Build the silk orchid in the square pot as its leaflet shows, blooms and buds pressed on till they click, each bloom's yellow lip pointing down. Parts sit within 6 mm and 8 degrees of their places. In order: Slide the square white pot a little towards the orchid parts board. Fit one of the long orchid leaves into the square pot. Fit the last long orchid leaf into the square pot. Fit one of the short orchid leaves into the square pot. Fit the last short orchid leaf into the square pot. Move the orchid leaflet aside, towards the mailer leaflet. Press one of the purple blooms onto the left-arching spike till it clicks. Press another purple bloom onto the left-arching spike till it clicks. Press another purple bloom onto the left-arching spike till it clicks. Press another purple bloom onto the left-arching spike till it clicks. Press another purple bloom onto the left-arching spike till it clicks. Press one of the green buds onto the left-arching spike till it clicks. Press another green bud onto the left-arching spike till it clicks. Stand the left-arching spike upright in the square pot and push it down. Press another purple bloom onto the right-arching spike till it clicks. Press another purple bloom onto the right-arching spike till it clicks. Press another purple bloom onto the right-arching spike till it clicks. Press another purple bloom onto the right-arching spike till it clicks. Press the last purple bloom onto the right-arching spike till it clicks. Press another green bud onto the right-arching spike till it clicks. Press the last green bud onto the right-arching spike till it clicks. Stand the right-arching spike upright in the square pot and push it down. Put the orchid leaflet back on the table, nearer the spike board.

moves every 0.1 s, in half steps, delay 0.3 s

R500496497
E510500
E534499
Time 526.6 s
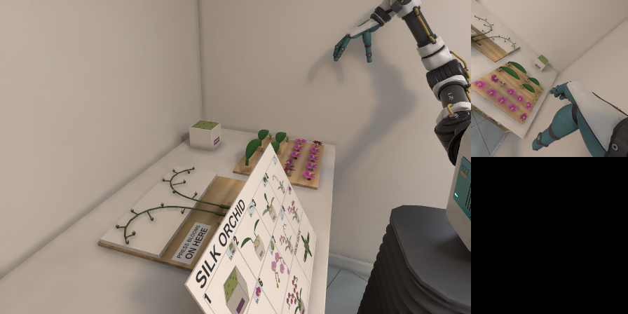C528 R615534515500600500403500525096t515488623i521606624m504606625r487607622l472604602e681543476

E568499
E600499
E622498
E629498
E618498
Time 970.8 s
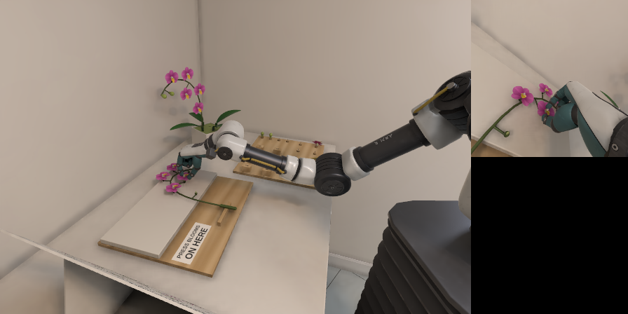C528 R463620441474596507408473528003t515535624i516562626m507544569r490541560l478540555e572598408

R502520499
R502520499
R502510499
R502502499
R502498499
R502498499
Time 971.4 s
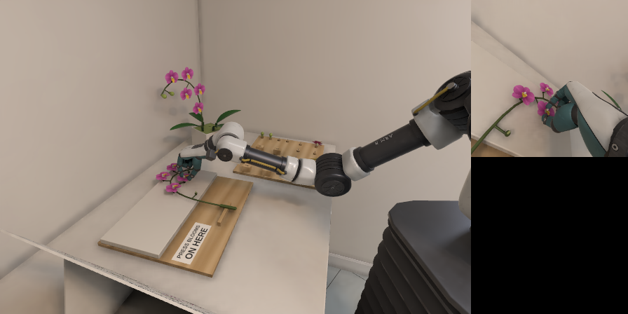C528 R463621441474596507408473528003t515535624i516562626m507544569r490541560l478540555e572598408

hold
hold
hold
Rt501502499i500497499
Rt500499500i500499500
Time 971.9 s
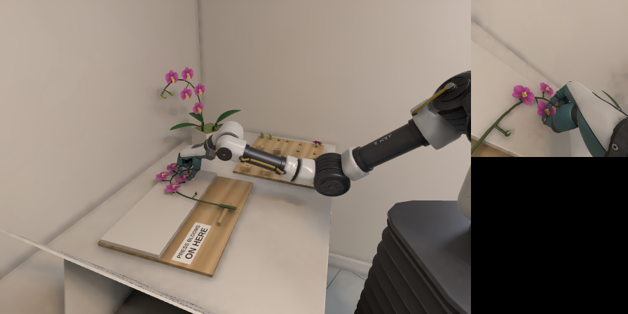C528 R463621441475597507408474528003t515535624i516562626m507544569r490541560l478540555e572598408

Rt500498500i500502500
Rt500496500i500504500
Rt500493500i500506499m500500501r500500501l500500501
Rt500493500m500500502r500500502l500500502
Rt500496500i499504500
Ri499499500m500500502r500500502l500500502
Rm500500502r500500502
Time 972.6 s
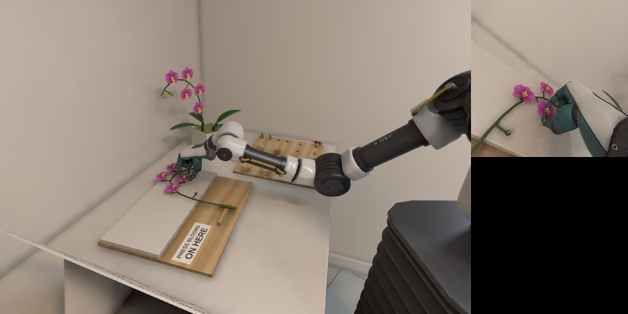C528 R463621441475597507408475528013t515528624i516568625m507544570r490541561l478540556e572598408

Rm500500502r500500502l500500502
Rm500500502r500500502l501500501
Rm500500502l501500501
Rr500499501
R502494499r500499501l500499501
R505488497t501505499i501495499r500499500l500499500
R507480498500498500500t501500500i501500500r500500501l500499501
R510468501500496500500t500504499i500496499r500500499l501500500
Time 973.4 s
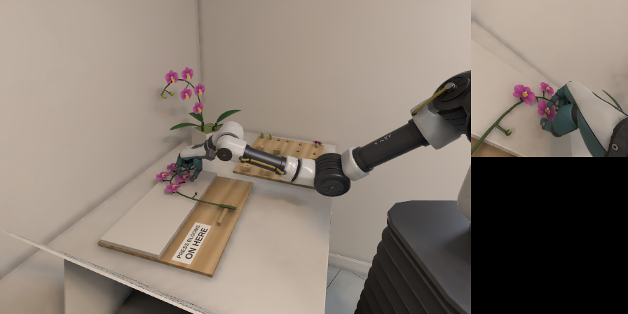C528 R463621441475597507408474528014t515527624i515567625m507544574r490540566l478539559e572598408

R517458507500492500500t500508498i500493498m500500497r500500498l501501498
R527460520502482501500t500511497i501489497r500500497l501500497
R538468534502474501500t500496501i500504501m499500501r500500501l500500501
R542478541502470501500l500500502
R542484541502470501500l500500502
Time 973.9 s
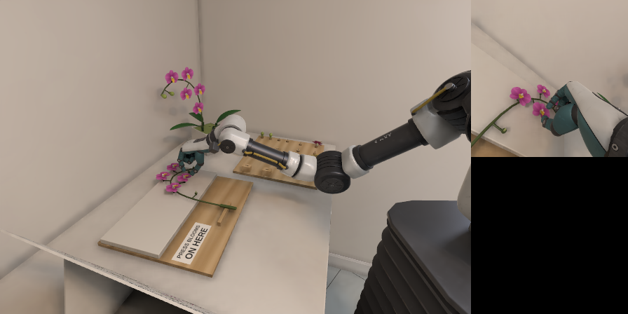C528 R466615443475597506406474523001t516535622i516559623m507544571r490540564l479540558e575597413

R538490536502472501500m500500501
R531492530502476501500
R523498521502482501500
R517500513502488501500
R510500507
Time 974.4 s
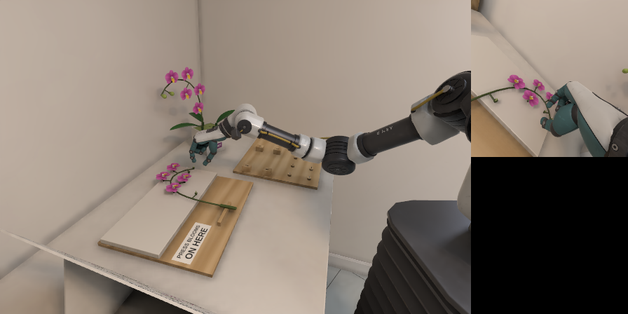C528 R475612452474596502404474499012t515528624i516566625m506544574r490540566l479539559e585591429

R506498502
hold
hold
hold
B498499497
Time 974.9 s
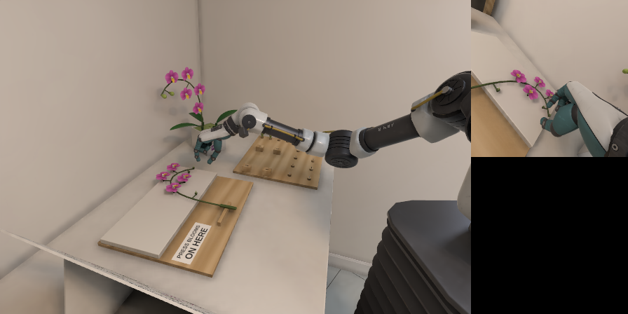C528 R477612454473596501404473494012t515527624i516566625m506544574r490540566l479539559e588590432

B493495488
B485491475
B478486461
B470482449
B464479439
B460477433
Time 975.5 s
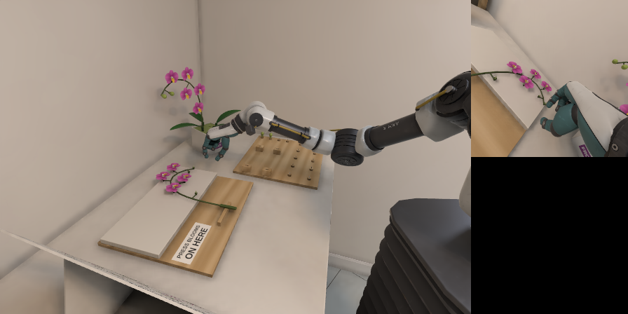C528 R495612471474596504404474502012t515527624i516566625m506544574r490540566l479539560e601589439

R503494494 B459476430
B459476429
B461477432
B463478435
B467481444
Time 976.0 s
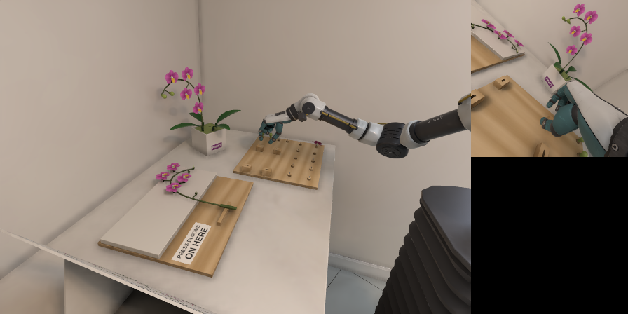C528 R549612507475596509407473524012t515527624i516566625m506544574r490540566l479539560e648589452

B473484454
B481488467
B489493480
hold
hold
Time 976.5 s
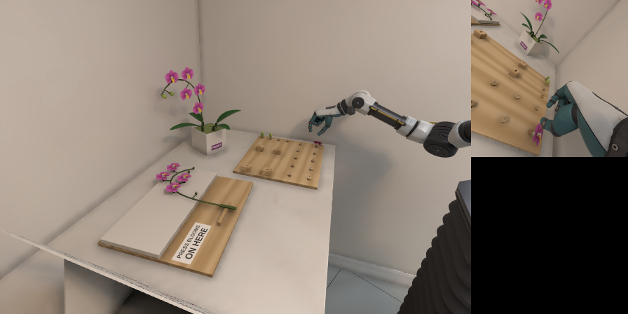C528 R600612527477596514413473541012t515527624i516566625m506544574r490540566l479539560e686590455

hold
hold
hold
hold
hold
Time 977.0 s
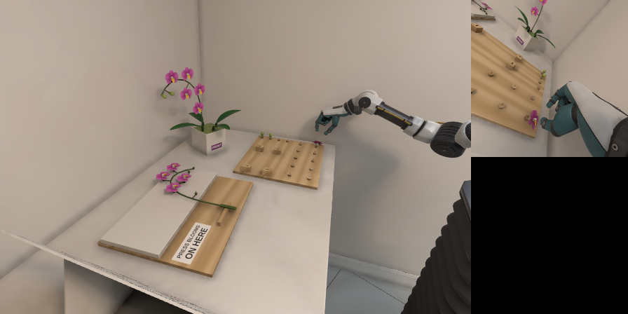C528 R602613528477596514413474542012t515527624i516566625m506544574r490540566l479539560e688590455

hold
R501510498
R503526497
R503540497500502500500
R501542498502502501500
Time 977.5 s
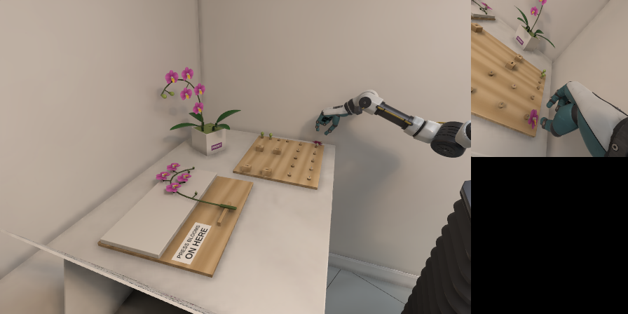C528 R603613528477596514413473542012t515527624i516566625m506544574r490540566l479539559e688590455

R501538498502504501500
R500532498504504501500
R498524499
R498516499
R498506499
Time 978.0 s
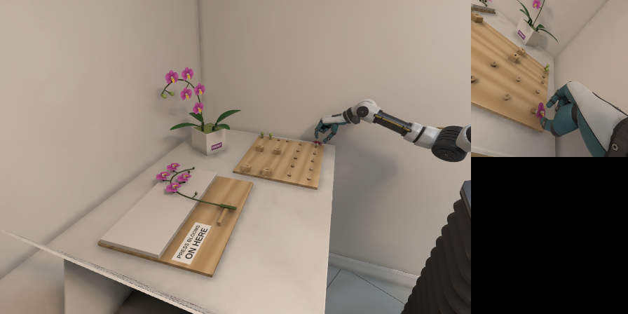C528 R603623528477596516414472543012t515527624i516566625m506544574r490540566l479539560e688593452

hold
hold
hold
Rt500505500i500497500
hold
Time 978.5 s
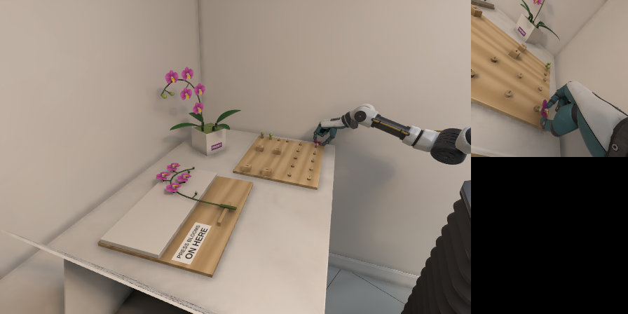C528 R603626529477596516414472544012t515527624i516566625m506544574r490540566l479539560e687594451

Rt500505500i500497500
Rt500504500i500497500
Rt500503500i500497500
Rt500504500i500496500
Rt500501499i500498499
Rt500503499i500497499m500500497r500501498l500500498
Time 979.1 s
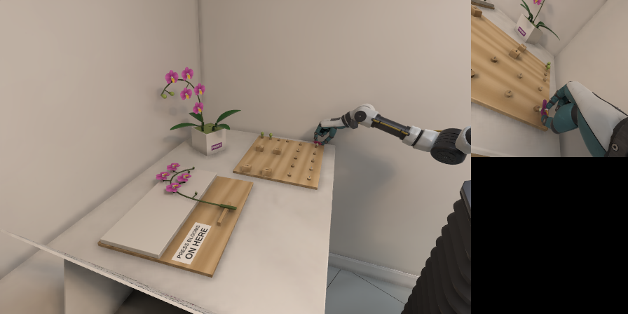C528 R603626529477596516414472544004t515534624i516563625m506544574r490540566l479539560e687594451

Rt500505499i500495499r500500497
Rm500500497r500500497l500500497
Rm500500497r500500497
Rm500500497l500501498
Rr500501498
R501494498
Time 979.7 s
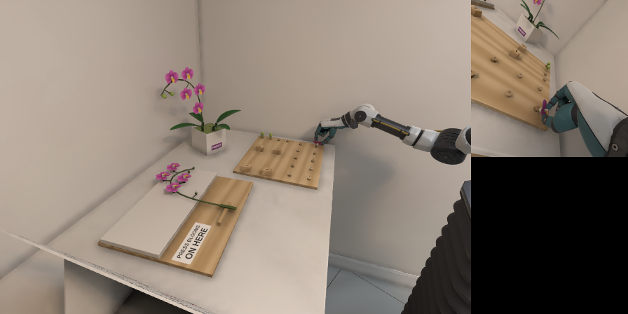C528 R603626529477596516414472544003t515534625i515562626m506544571r490540563l479539557e687594451

R501488498
R499478496
R495464489505504495500
R491456478512508491500
R486462468519510485500
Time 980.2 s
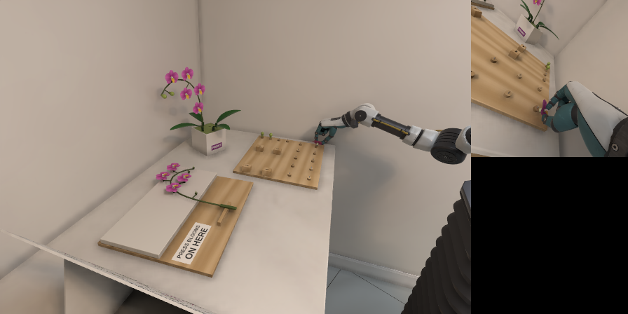C528 R603624529477596516414472544003t515535625i515562626m506544569r490541561l478540555e687594451

R483472463523512482500
R483482461525512482500
R482486459525512482500
R483492461524514480500
R481494461524514480500
